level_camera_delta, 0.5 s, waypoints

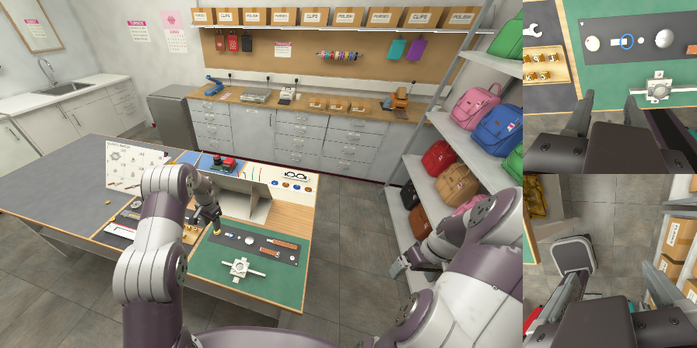R 458 621 262, 0 100 0, 100 0 -7, 94. L -208 698 500, 0 100 -1, 86 -1 -52, 46. Base. Camera 874, 0 64 77, 100 0 0

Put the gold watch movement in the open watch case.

R500500499500500500500 L485565572501567500500 B500500500
